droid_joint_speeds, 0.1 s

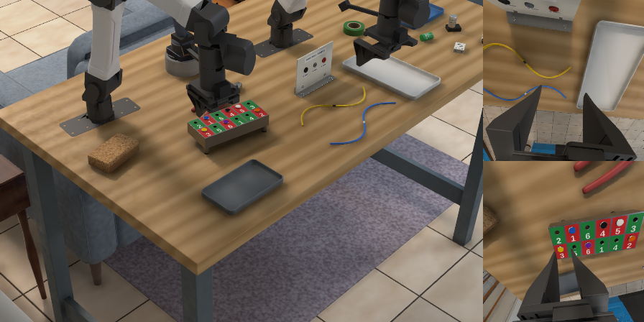R joints 23 10 99 69 89 26, 313 -169 956, 2 2 -100, 6 100 2, 26. L joints 1 25 76 79 90 2, 397 292 969, -2 -1 -100, -2 100 -1, 75. Camera 1553 -1090 1990, -61 51 -61, 64 77 1

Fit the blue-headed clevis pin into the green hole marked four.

[0.35, -0.10, 0.26, -0.17, 0.02, 0.34, 0.65, 0.00, 0.00, 0.00, 0.00, 0.00, 0.00, 0.00]
